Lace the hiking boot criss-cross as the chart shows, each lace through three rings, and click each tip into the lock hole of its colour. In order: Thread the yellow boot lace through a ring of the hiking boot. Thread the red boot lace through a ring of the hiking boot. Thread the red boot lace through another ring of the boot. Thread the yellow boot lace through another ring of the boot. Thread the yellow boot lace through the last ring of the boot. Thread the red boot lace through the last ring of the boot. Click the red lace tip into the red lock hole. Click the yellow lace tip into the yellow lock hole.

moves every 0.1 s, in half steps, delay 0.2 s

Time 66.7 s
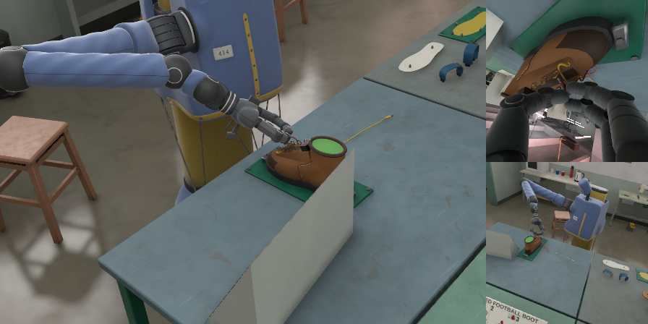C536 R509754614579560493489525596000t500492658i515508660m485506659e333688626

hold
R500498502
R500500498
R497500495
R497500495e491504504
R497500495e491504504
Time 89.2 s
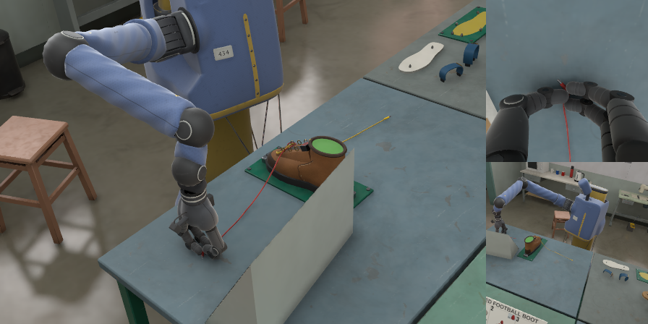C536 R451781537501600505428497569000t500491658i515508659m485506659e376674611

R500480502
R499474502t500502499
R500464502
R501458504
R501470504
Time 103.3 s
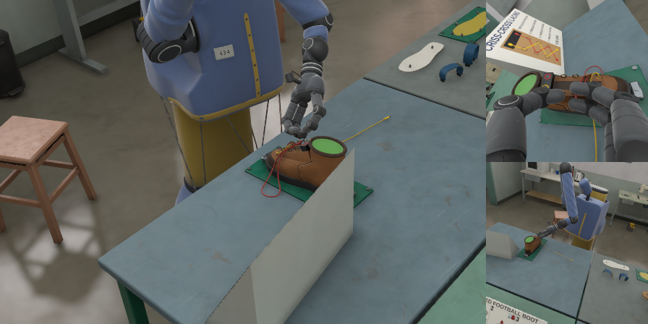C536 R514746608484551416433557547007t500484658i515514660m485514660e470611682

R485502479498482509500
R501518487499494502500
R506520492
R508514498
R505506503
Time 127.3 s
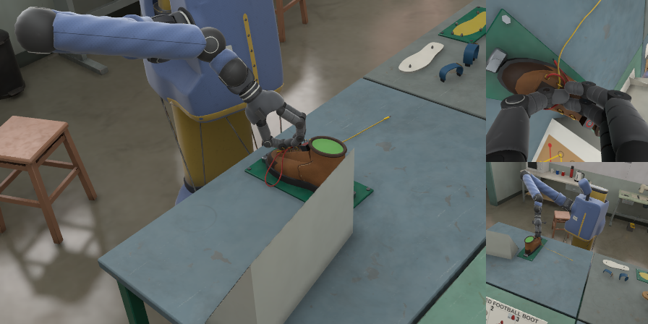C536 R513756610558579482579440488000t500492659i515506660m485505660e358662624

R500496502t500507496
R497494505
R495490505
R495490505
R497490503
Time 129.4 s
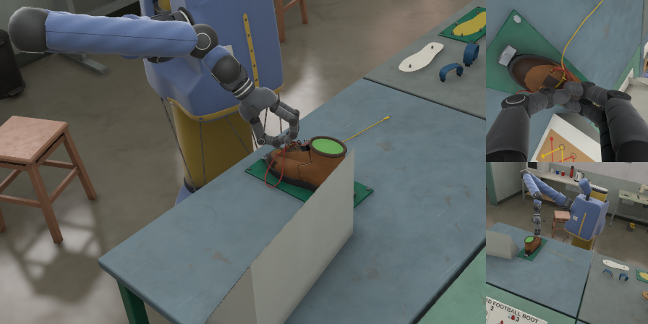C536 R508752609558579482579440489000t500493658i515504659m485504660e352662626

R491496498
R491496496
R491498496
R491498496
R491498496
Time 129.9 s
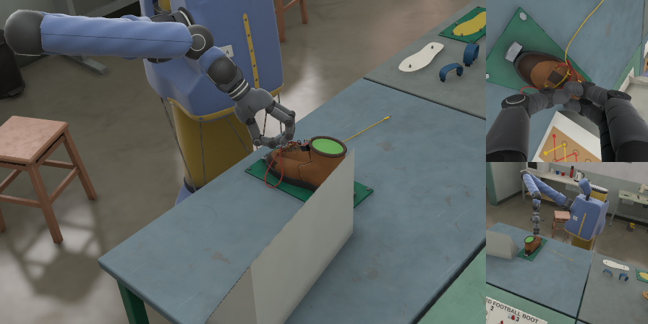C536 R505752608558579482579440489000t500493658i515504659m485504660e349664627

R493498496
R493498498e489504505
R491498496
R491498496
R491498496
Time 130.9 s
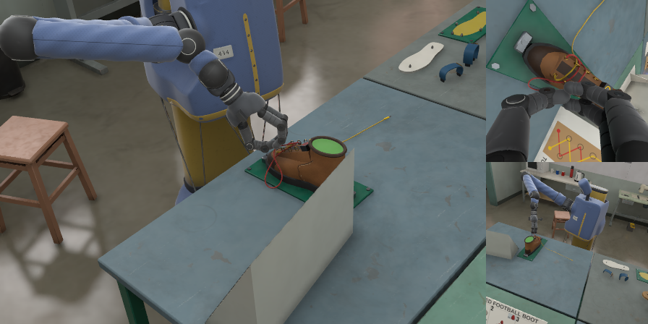C536 R500753604558579482579440489000t500493658i515504659m485504660e344669628

hold
hold
hold
hold
hold
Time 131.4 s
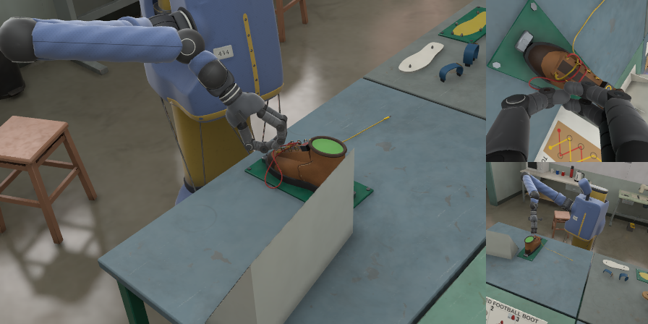C536 R500753604558579482579440489000t500493658i515504659m485504660e344669628

R496498499
R493498498
R491496496
R491496496
hold
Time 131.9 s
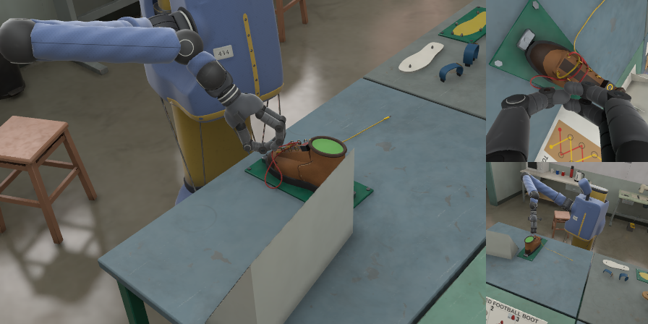C536 R499753603558579482579440489000t500493658i515504659m485504660e342670628

hold
R500496502
hold
hold
hold
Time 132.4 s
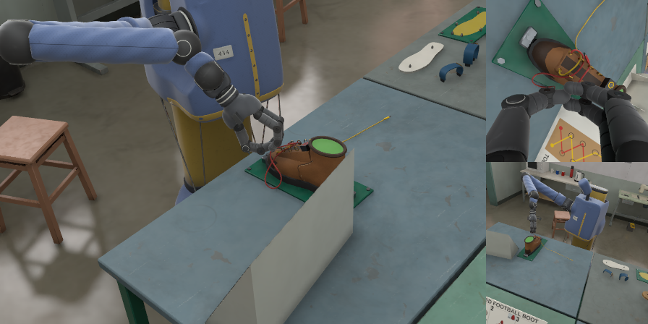C536 R498753603558579482579440489000t500493658i515504659m485504660e341670629

hold
R500498502t500503497i500498498m500498498
Rt500497500i500504500m500504500
Rt500492501i500509501m500509501
Rt500491501m500510501
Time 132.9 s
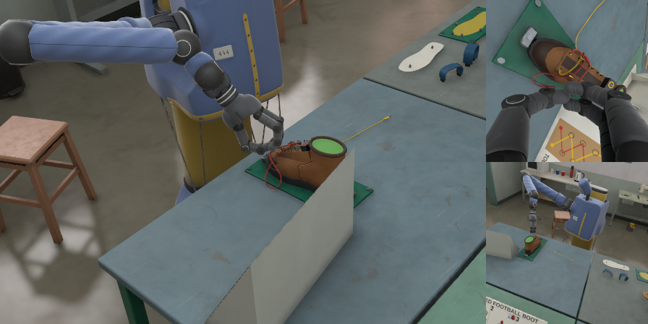C536 R498753602558579482579440489000t500493657i515505659m485504659e341670628

Rt500493501i500506501
Rt500497500m500503500
hold
hold
R497492505
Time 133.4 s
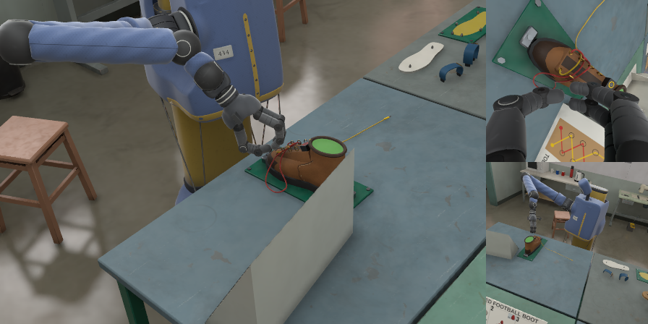C536 R498753602558579482579440489007t500484658i515514660m485514660e341670628

R491484506t500501500
R490476509495496505500
R493472514490492511500
R509478520479480524500
R524486523470470538500
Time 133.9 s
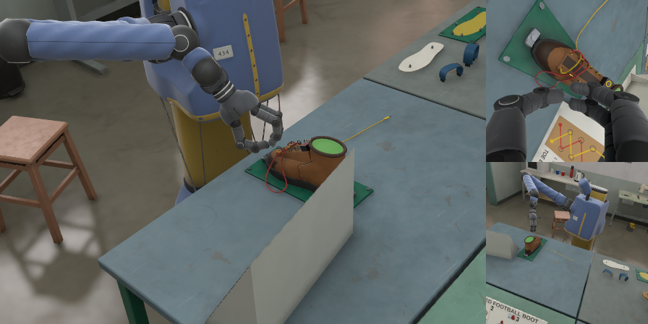C536 R496749604556581481581442494006t500485658i515514660m485514660e341668630

R535488524466466545500
R535490526464464546500
R531490525463464544500
R530492523466466545500
R532496523470466546500e641416527
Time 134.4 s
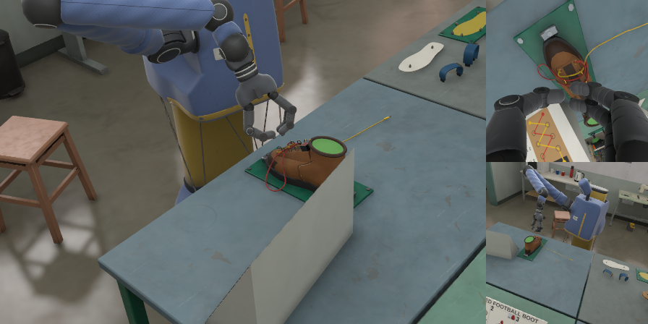C536 R502746609532589468591480535006t500485658i515514660m485514660e371643631

R534500522475466547500e644424533
R534502520479466548500e646438534
R535506518481468550500e649450535
R535508518483468549500e652460541
R536506520483468549500e650468548
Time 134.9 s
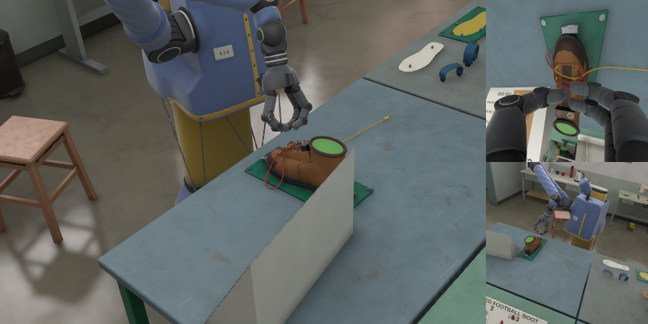C536 R510747614505588454572529563006t500485658i515514660m485514660e410623641

R536510520486468551500e650478550
R535514516488470552500e651490551
R536516514490470552500e651502553
R541520515493472553500
R540524513495474555500
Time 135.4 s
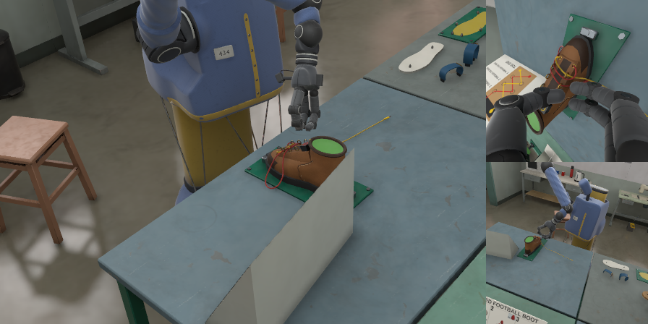C536 R519750618481579441528562573006t500485658i515514660m485514660e450618656

R540526513495474557500
R538524513495474557500
R530518511496480542500e608536556
R514508507497490519500
hold
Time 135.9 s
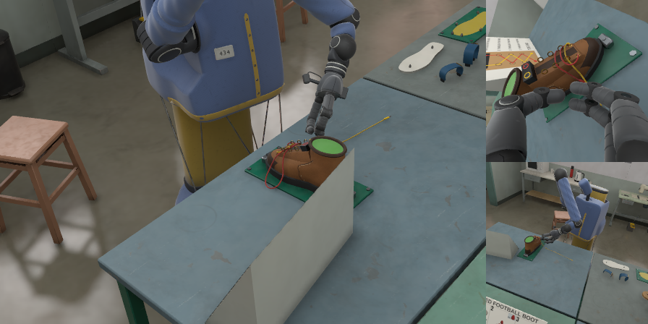C536 R529756620462562431479566572006t500485658i515514660m485514660e486626673

hold
hold
hold
R491486496503512479500e458476490
R479474491504524456500i500499500m500499500e407460463
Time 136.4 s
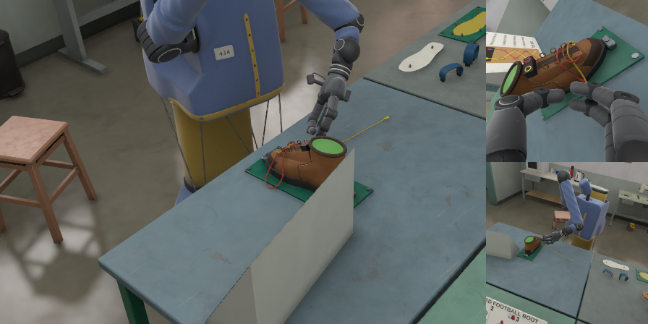C536 R529757620462560430476567571006t500485658i515514660m485514660e488627674

R472470488505528443500e373464437
R472478488504528441500e362476425
R472480486504528441500e356486426
R474482488504528441500e353494429
R474482488508530442500e351504432
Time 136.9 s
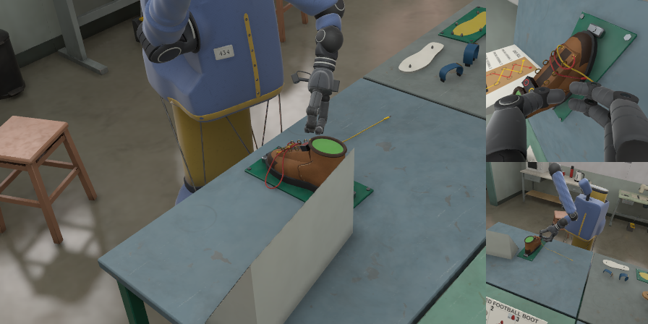C536 R523752617480578441527563573005t500485658i515513660m485513660e457618659

R476484487513532445500e354516433
R476486485516534449500e354530435
R476488485521534450500e353542437
R478488485521536450500e352548442
R476488485521536450500e353558448
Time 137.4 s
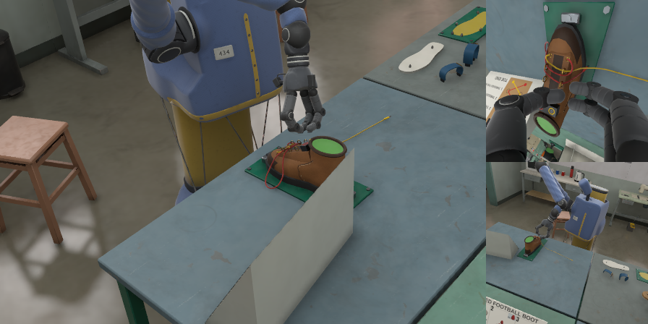C536 R517749613505589454574528562005t500485658i515513660m485513660e418623642

R476492485521536450500e350568452
R475492483525536451500e353578456
R477494483531536451500e357588461
R477498481536536452500e360598468
R477500481538536454500e364608474
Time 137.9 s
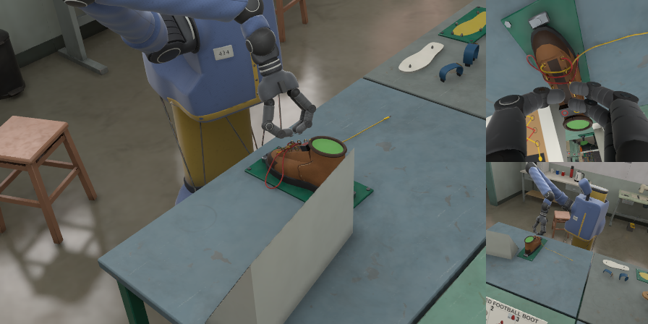C536 R511747609533589468592477531005t500485658i515513660m485513660e380640630

R477500481540536453500e370614483
R479500481538534456500
R487500489526522471500
R495500497
hold
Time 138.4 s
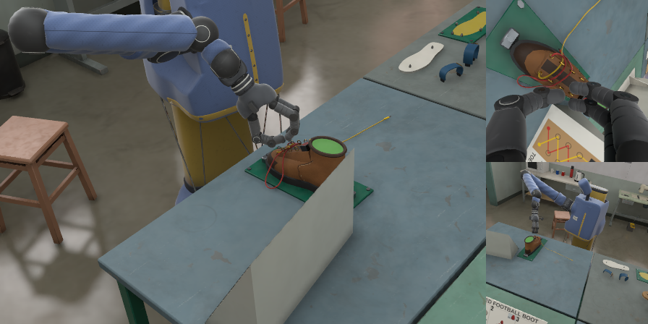C536 R506748603558580482579440489005t500485658i515513660m485513660e351665626

hold
R508506517
R515516527
R520518532
R518516531
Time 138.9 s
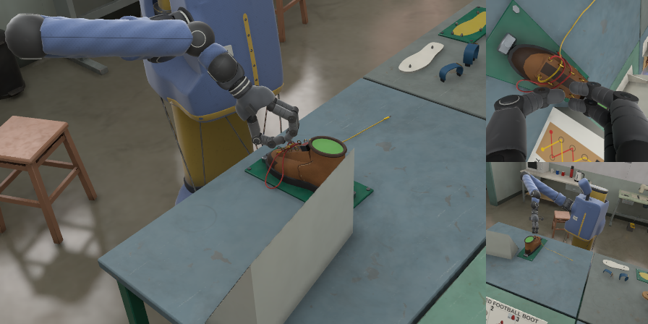C536 R508750606558580483579440489005t500485658i515513660m485513660e352666625

R516516523e513498495
R513514511
R511508503
R508508500
R506506501
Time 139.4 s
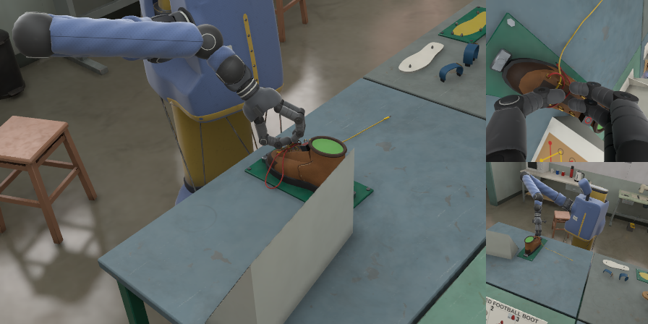C536 R512754611558580483579440489005t500485658i515513660m485513660e356665623

R504504501
hold
hold
Rt500504501i500496500m500496500
Ri500495500m500495500
Rt500504500i500495500m500495500
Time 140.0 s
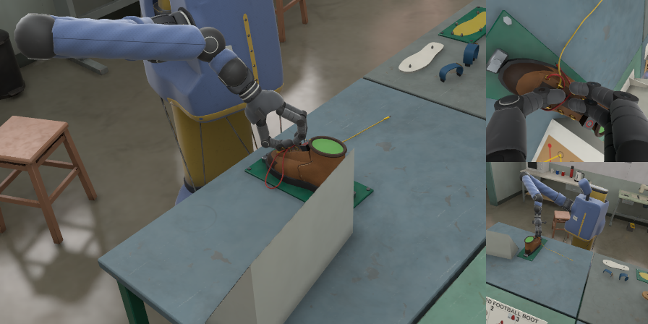C536 R513755610558580483579440489004t500486658i515512660m485512660e357665622

Rt500504500i500495500m500495500
Rt500504500i500495500m500495500
Rt500504500i500495500m500495500
Rt500504500
Rt500501499i500498499m500498499
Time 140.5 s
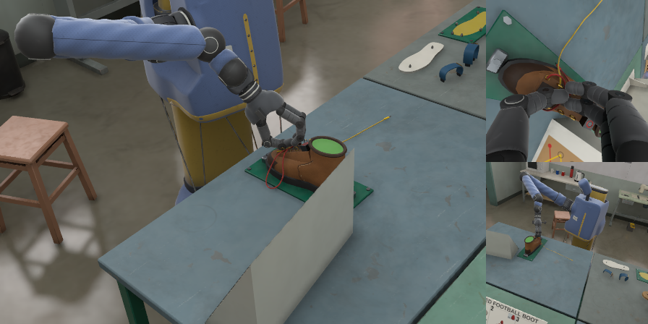C536 R513755610558580483579440489000t500492660i515505661m485505661e357665622

Rt500505497i500495497m500496497
Rt500507495i500493496m500494496
Rt500508495i500493496m500493496
R499494504m500495497
R497490505
R495488503
R493488504498502500500
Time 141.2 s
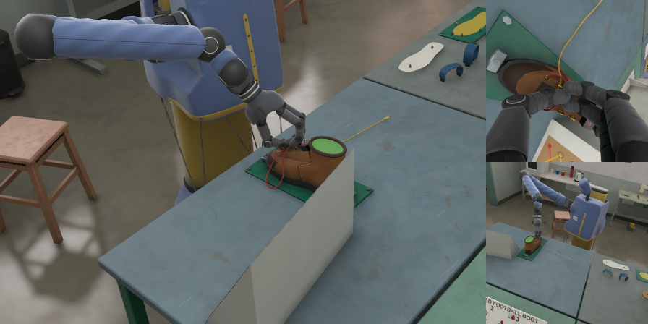C536 R513755610558579483579440489000t500494658i515504660m485502659e357665623

R490488502
R490488500
R487490497
R484492496t500498501i500503500m500504501
R484494494
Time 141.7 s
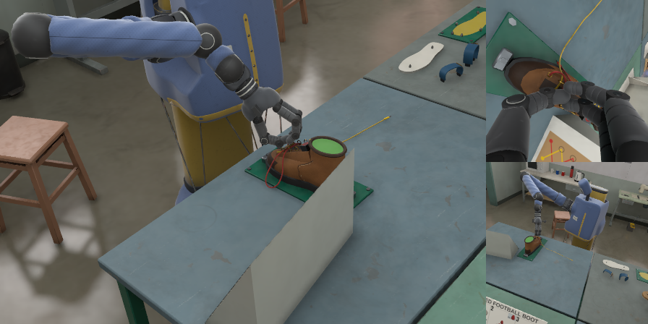C536 R510753610558579482579440489000t500494658i515504660m485502659e355665624

R484496492
R482498492t500499500e475512506
R481500490t500500499i500500499e477510508
R483500490i500499499
R483500490t500501500
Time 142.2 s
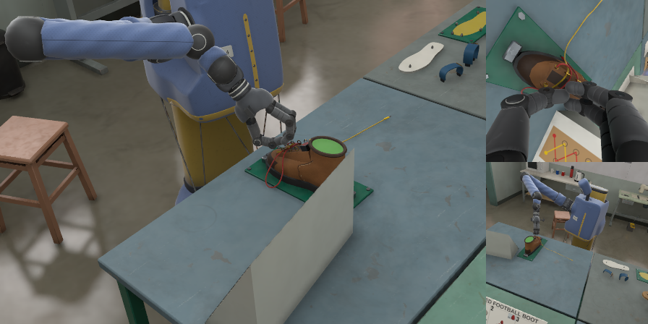C536 R505752608558579482579440489000t500492659i515507660m485506660e349667625

R483498490t500501500m500499500
R483498490
R483498490
R484498492m500500499
R491498496
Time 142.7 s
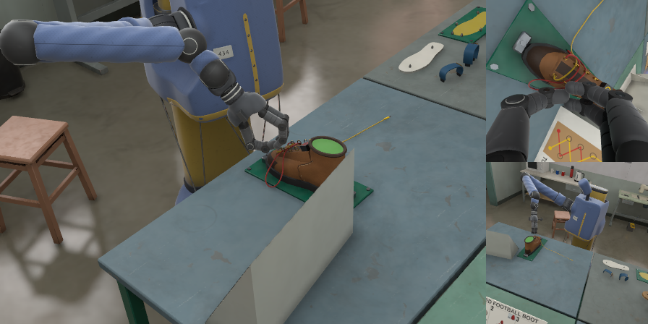C536 R500753604558579482579440489000t500492658i515506660m485506660e343671627

hold
hold
hold
hold
hold
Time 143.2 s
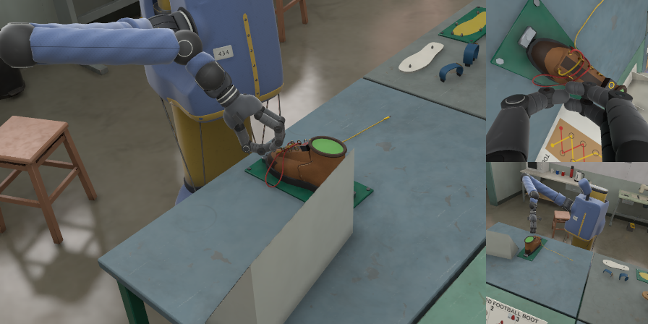C536 R498753603558579482579440489000t500493658i515506660m485506659e342672627

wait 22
R503496505
R516494515t500500499i500500499
R531494525t500497500i500503500m500503500e525482492
R540492529t500494500i500506500m500506500e533478490
R540492529t500494501i500506501m500506501e533482490
R533494525e527488491
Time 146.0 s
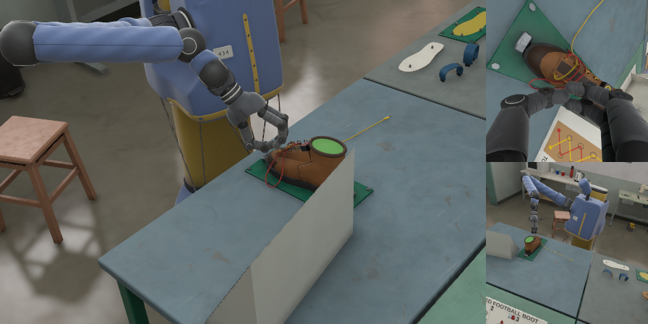C536 R503752606558579482579440489000t500491658i515508660m485507659e348668626

R528496520e523490492
R522502513t500499500m500501500e517496492
R516508506
R513510501
R510508500
